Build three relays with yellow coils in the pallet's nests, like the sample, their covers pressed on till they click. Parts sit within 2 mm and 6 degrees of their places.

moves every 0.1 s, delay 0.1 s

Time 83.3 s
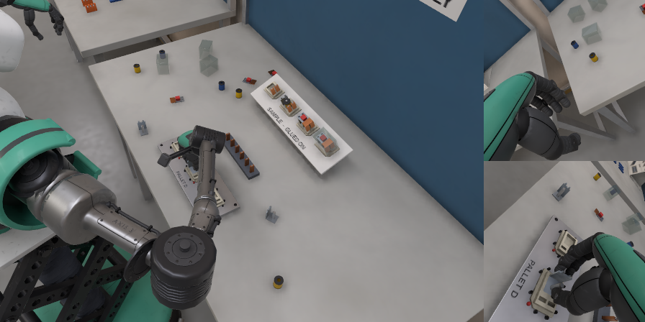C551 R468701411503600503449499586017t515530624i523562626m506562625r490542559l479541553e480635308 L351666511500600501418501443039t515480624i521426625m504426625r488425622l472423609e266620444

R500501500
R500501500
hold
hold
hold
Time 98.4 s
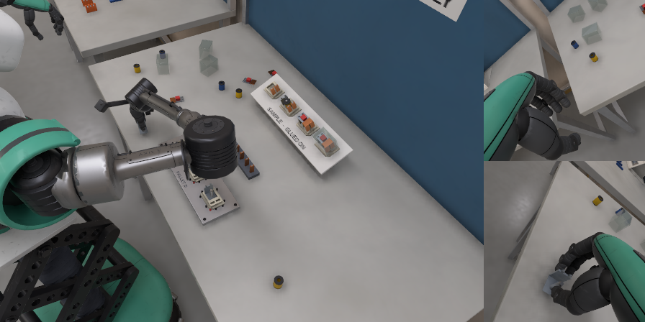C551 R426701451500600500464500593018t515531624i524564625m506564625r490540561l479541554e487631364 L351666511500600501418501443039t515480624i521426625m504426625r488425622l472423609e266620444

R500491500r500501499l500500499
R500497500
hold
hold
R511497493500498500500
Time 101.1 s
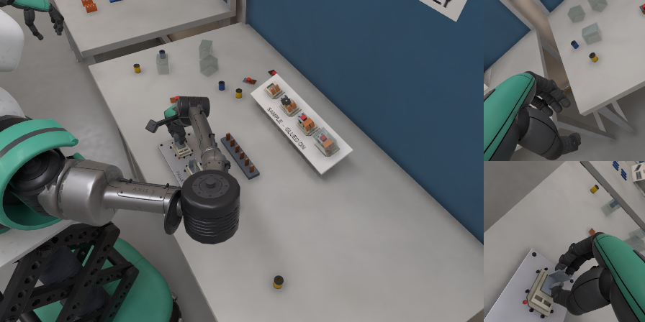C551 R456698433502600502447499585018t515531624i524564625m506564625r490541560l478541554e488632332 L351666511500600501418501443039t515480624i521426625m504426625r488425622l472423609e265620444

R500504500
R500503500
hold
hold
hold
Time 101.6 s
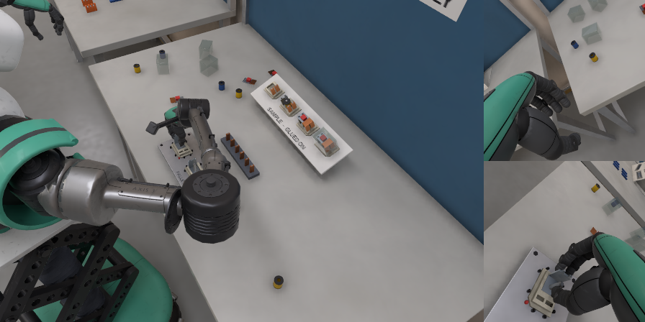C551 R456700433502600502447499585018t515531624i524564625m506564625r490541560l478541554e489632333 L351666511500600501418501443039t515480624i521426625m504426625r488425622l472423609e265620444

R500502499
R500504500
R500504500
R499502500t500503499i500498500m500498499r500501499
Rt500501500i500499500m500499500r500500499
R499500500t500499500i500501500m500501500r500499500
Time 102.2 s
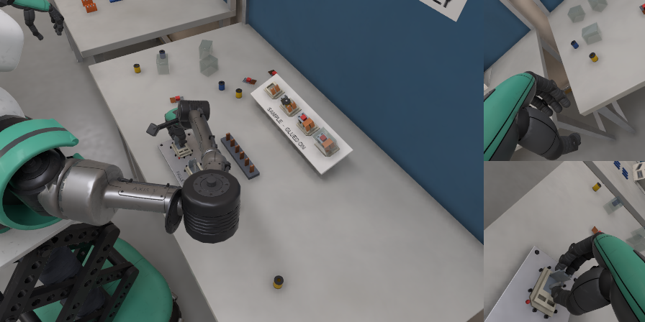C551 R456701433502600502447499585018t515531624i524564625m506563625r490542559l478541554e489633333 L351666511500600501418501443039t515480624i521426625m504426625r488425622l472423609e265620444

Rt500499500i500502500m500502500r500500501
Rt500498500i500502500m500502500
Rt500498500i500503500m500503500
Rt500497500i500503500m500504500
Rt500497500r500500502l500500502
Rt500497500r500499504
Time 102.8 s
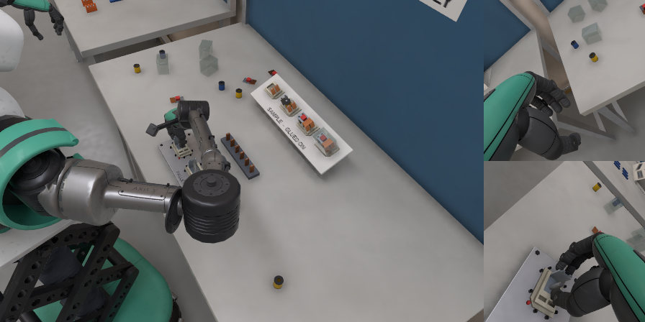C551 R456701433502600502447499585027t515527624i524568625m506569625r490541560l478541554e489633333 L351666511500600501418501443039t515480624i521426625m504426625r488425622l472423609e265620444

Rr500499505
Rr500499503l500500502
Rr500500502
R500499500i500501500l500500502
R500495499
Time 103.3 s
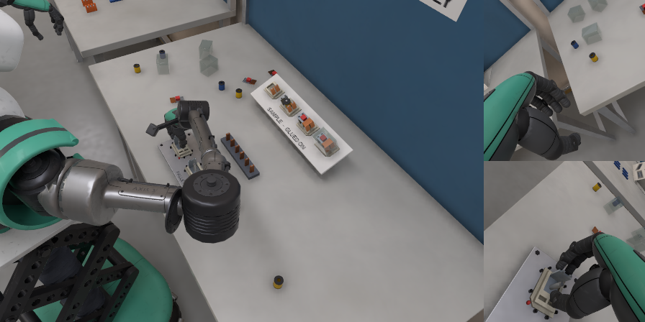C551 R456701433502600502447499585029t515525624i524569625m506569625r490540565l478540557e489633333 L351666511500600501418501443039t515480624i521426625m504426625r488425622l472423609e265620444

R500492499l500500501
R500493499
Rl501499502
hold
Rl500499501
Rl500499500
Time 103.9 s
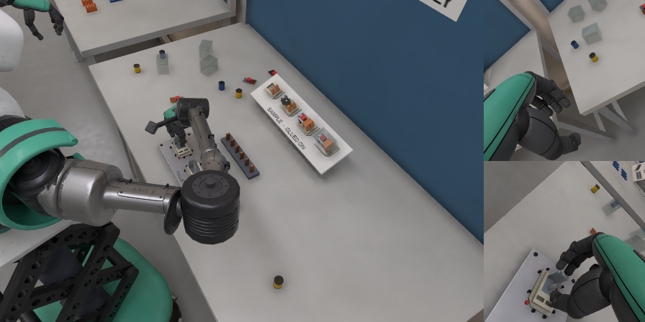C551 R456699433502600502447499585030t515525624i524570625m506569625r490540566l478539559e488632332 L351666511500600501418501443039t515480624i521426625m504426625r488425622l472423609e265620444

Rt500498501i500502501
Rt500491502i499511502m499492494
Rt500479502i497523502m499478477
Rt501472500i495529499m500477462
Rt501473497i495524496m502486462
Ri494513496m501497476
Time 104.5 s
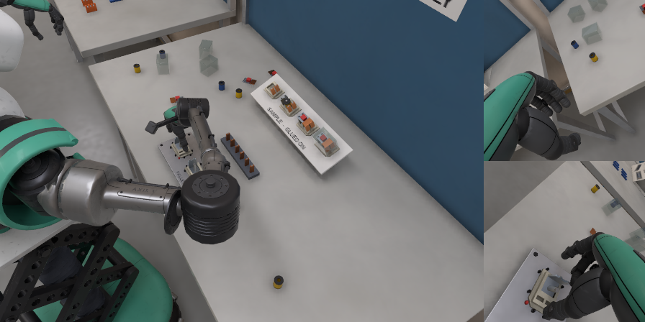C551 R456699433502600502447499585062t515496625i519601626m506545588r490540566l479539559e488632332 L351666511500600501418501443039t515480624i521426625m504426625r488425622l472423609e265620444

Rt500492498m500498490
Rm500499494
hold
R501493500t500506501i500494501
R503482499t500511501i500489501
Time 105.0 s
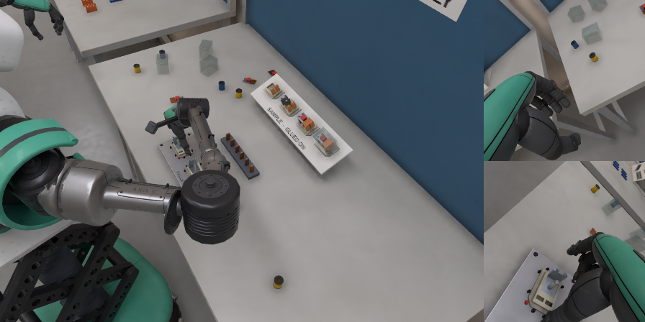C551 R456697433502600502447499585065t515492624i515599626m506544575r490540566l479539559e488632332 L351666511500600501418501443039t515480624i521426625m504426625r488425622l472423609e265620444

R513477495t500515501i500488501
R529482489t500513500
R542491484499501501500t500512500i500492499
R548497481t500513500i500490500
R549500480499501501500t500513500i500490500
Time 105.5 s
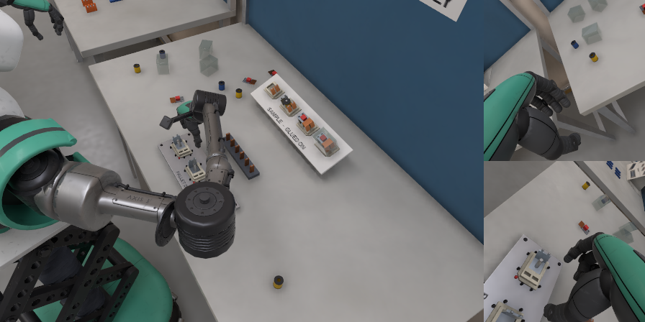C551 R474691426501600502448499585036t516513625i515583626m506544575r490540566l479539559e486632324 L351666511500600501418501443039t515480624i521426625m504426625r488425622l472423609e265620444

R550500480499501500500t500511500i500488500e496500488
R550500481499501500500t500509500i500489500
R550499482499501500500t500508500i500487500
R549499482499501501500t499509500i500487500
R549499481498501501500t500510500i500493500
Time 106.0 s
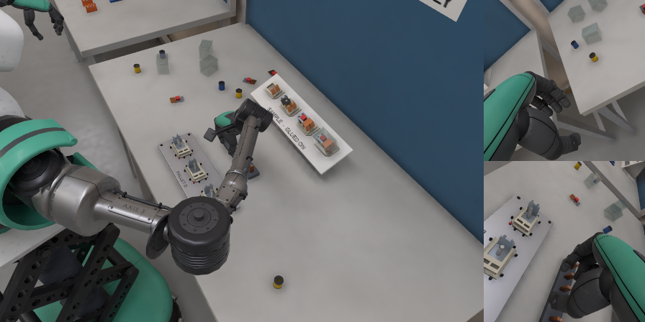C551 R496691417500600501449499586014t515526625i515566626m506544574r490540566l479539559e485633319 L351666511500600501418501443039t515480624i521426625m504426625r488425622l472423609e265620444

R542503483t500504500i500494500
R528511487499501500500t500504500
R515515492t500502499i501495499m500500499
R506515497t500506498i501493498m500500497r500500498l500501498
R501510499t500501500i500500499m499500500r500500501l501500500
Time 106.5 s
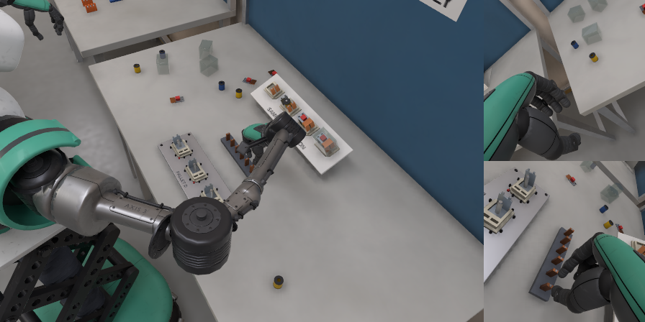C551 R509696412499600500450500587002t515534624i516558625m506544573r490540565l478539559e485635320 L351666511500600501418501443039t515480624i521426625m504426625r488425622l472423609e265620444

Rm500500501r500500501l500500501
Ri499504501
hold
hold
R500506500500498499500
R499513500500496499500
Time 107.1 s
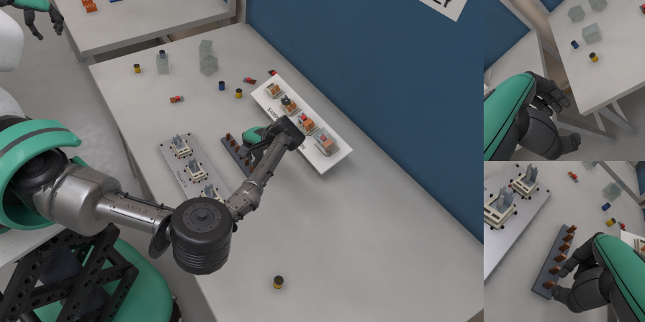C551 R509698412500600500449500586004t515533624i515561625m506544574r490540566l478539560e485635320 L351666511500600501418501443039t515480624i521426625m504426625r488425622l472423609e265620444

R499516500e502500505
R499514500
R500508500
hold
R500500500
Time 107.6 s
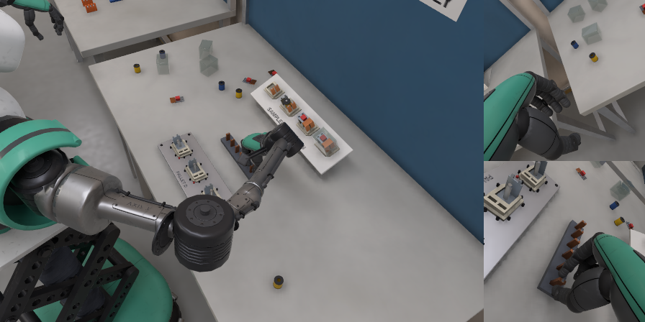C551 R509703412500600500447501585004t515533624i515561625m506544574r490540566l478539560e486635322 L351666511500600501418501443039t515480624i521426625m504426625r488425622l472423609e266621444

Rt500504500i500497500
Rt500503499i500498499
R500500499t500507498i501493498m500500498r500500498l501500499
Rt500501500i500498500m499500500r499500500l501500500
Rt500503500i500498500m500500499l500500499
